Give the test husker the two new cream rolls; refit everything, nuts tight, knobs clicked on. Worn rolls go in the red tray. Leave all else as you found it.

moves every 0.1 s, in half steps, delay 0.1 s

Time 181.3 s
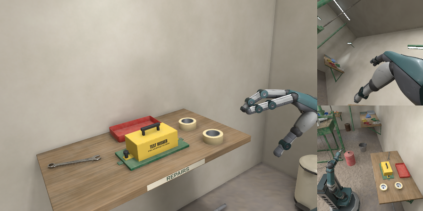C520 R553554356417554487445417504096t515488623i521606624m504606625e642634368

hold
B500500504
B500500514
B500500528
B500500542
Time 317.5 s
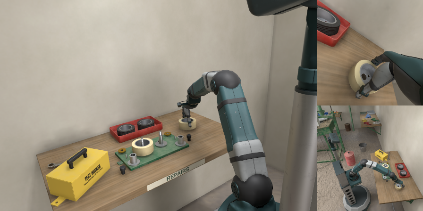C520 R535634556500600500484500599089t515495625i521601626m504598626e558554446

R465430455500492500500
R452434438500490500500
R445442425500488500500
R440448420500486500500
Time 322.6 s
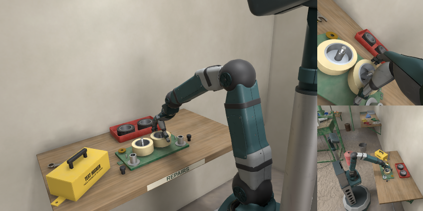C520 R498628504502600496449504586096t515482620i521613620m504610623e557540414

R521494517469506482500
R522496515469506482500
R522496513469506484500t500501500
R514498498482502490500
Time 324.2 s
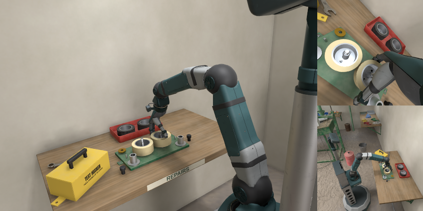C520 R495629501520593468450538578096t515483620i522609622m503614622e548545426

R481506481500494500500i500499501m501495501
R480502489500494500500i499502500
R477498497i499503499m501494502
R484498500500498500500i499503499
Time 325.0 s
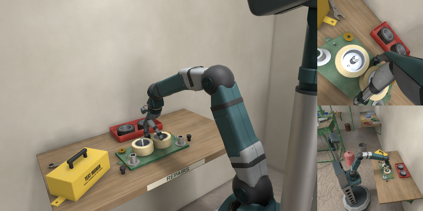C520 R490629498522592469446539575096t515483620i521611622m505610623e546545426

R500492500
R500484500
R500478500
R500472500
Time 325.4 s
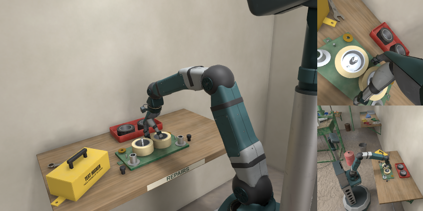C520 R489627498522592469446538575096t515483620i521611622m505611623e546545425

R500464500
R502460500
R502474500
hold
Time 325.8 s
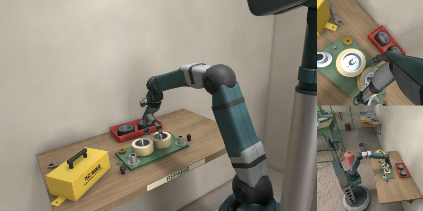C520 R490620498522592469446538575096t515483620i521611622m505611623e547544424

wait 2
Ri500499500
Rt500501501i501497501m500499501
Rt500503502i502496502m501497502
Rt500504502i502496502m502496502
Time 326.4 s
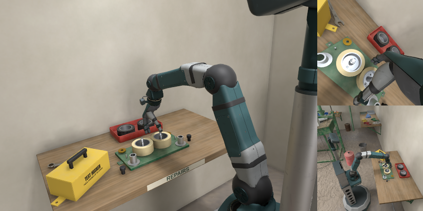C520 R490619498522592469446538575096t515483621i521610622m505611623e547544424

Rt500504502
Rm501498501
hold
hold
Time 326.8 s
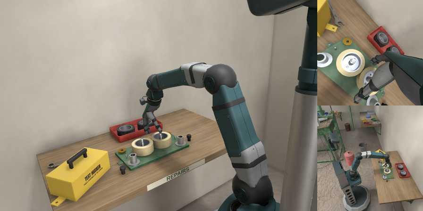C520 R490619498522592469446538575096t515488623i523606624m507607625e547544424

R506482501502502502500t500505501i500492501m500493500
R518468501507504505500t500516501i500483501m500488500
R539472502513508508500t500515501m500488500
R555488506518510512500t500512500i500487500m500488500
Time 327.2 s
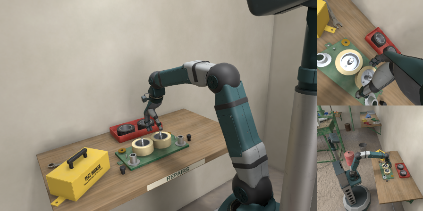C520 R492615498519594471447534578081t515499625i523593625m507597625e549543422

R564500509520512513500t500511500i500494500m500488500
R566510508522514513500t500505500i500494500m500489500
R568518508522514511500t500505500i500496500m500495500
R568522510520514509500i500498500m500499500
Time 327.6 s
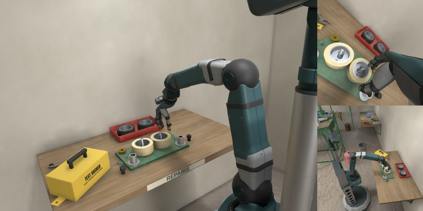C520 R505616501508599485453517587058t515510624i523583625m507583625e558539411

R566526510517514508500t500511499i500494500m500496499
R564528511515514506500t500503500i500498500m500497500
R560526509513514504500t500499500i500501500m500499500
R552524509508512503500
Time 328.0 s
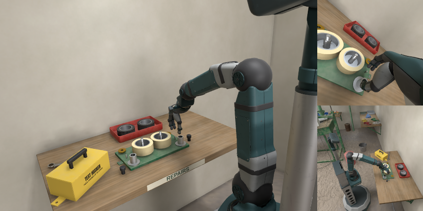C520 R518622503501600497462503592049t515516624i523579625m506580625e564538404

R533516505504508501500t500497500m500501500
R514506502
hold
hold
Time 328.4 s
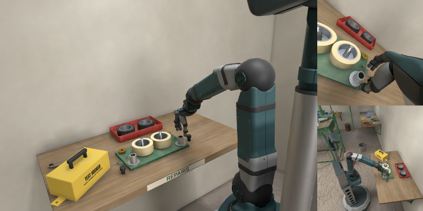C520 R523624504499600500466500594053t515513624i523581625m506581625e565538402

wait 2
R492508497500498500500t500505500i500495500m500495500
R485516494500496500500
R487522494500496500500t500505500i500495500m500495500
R491524495500496500500t500504500i500495500m500496500
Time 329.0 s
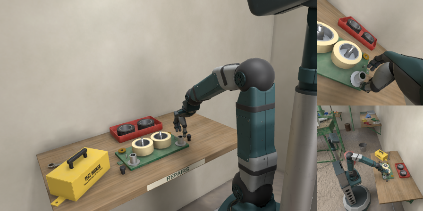C520 R522626504500600500465500594047t515516624i523578625m506577625e564538402

R496522499t500504500m500496500
R498520500t500504500i500496500m500496500
Rt500504500i500496500m500496500
R500504500500500500500t500504500i500496500m500496500
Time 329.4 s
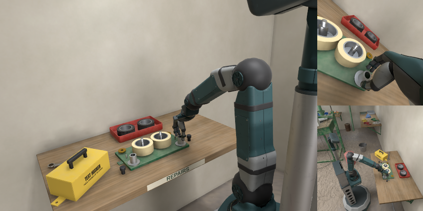C520 R521631503500600500464500593037t515520624i523573625m506572625e564538404

Rt500504500i500496500m500496500
Rt500504500i500496500m500496500
Rt500504500i500496500m500496500
Rt500504500i500496500m500496500
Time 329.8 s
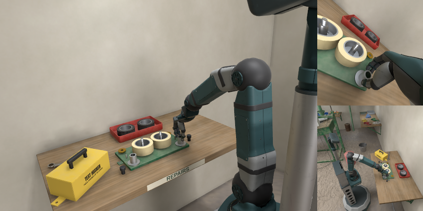C520 R521631503500600500464500593027t515525624i523568625m506567625e564538405

Rt500499500i500496500m500501500
Rt500504499i500499500m500499499
Rt501513497i500497499m500495498
Rt501519495i499494498m500492497
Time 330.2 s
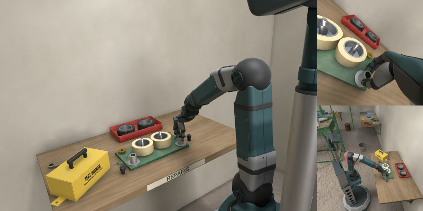C520 R521631503500600500464500593026t515525625i524565625m506566625e564538405

hold
R500498500i499492497m499491497
R500490500t501517495
R500478500t502517495i499492498m499490497
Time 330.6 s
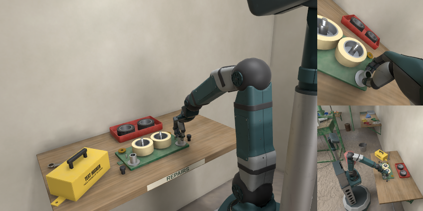C520 R521631503500600500464500593022t515528624i524565625m507566625e564538405

R498458500t502518495
R494436501500498500500
R486420500500496500500t502519494i499491497
R476412502500494500500
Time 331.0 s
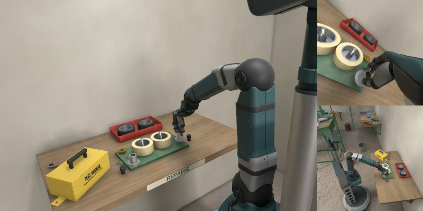C520 R520623503500600500463500593022t515528624i524565625m506565625e565538401

R462420502500492500500
R448440504500490500500
R436466503500488500500
R430488504500486500500
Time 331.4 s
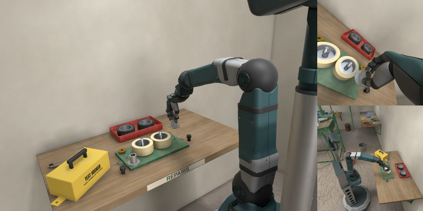C520 R513606504500600500458500591022t516528624i524564625m506565625e565538400

R434510504500486500500
R441528501500490500500
R462536500500494502500
R482532499
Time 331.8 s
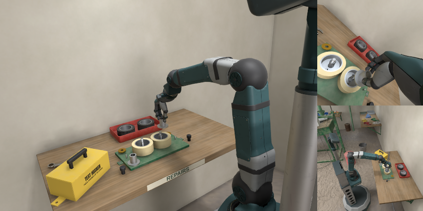C520 R500607504500600500449500586022t516528624i524564625m506565625e561538406

R496520499
hold
hold
hold
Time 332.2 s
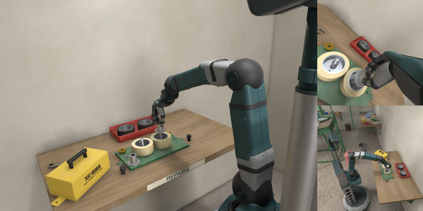C520 R497612504500600500448500586022t516528624i524564625m506565625e560539408

R500502500
R500504502
R500508502
R500512502
R500514500
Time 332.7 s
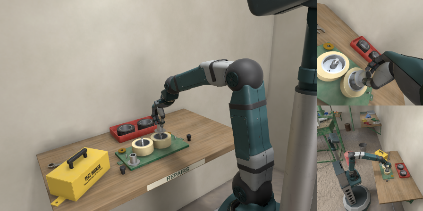C520 R497613504500600500448500586022t516528624i524564625m506565625e560539408

R500516500
R500516500
R500516500
R502514500
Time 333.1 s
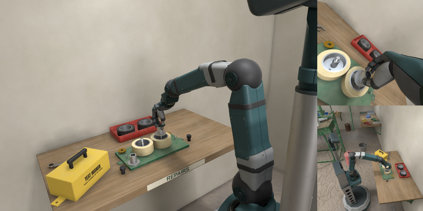C520 R497616505500600500448500586022t516528624i524564625m506565625e559539409

R502512500
R500506500
Rm500490496
hold
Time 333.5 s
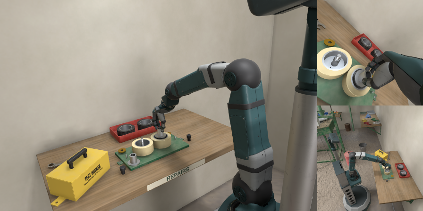C520 R497619504500600500449500586022t516528624i524564625m506565625e559539410

hold
R500510500
R500520500
R500524500
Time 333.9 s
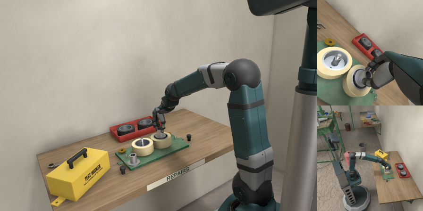C520 R497620504500600500448500586022t516528624i524564625m506565625e559539410

R502526500
R500524500
R500520500
R500514500
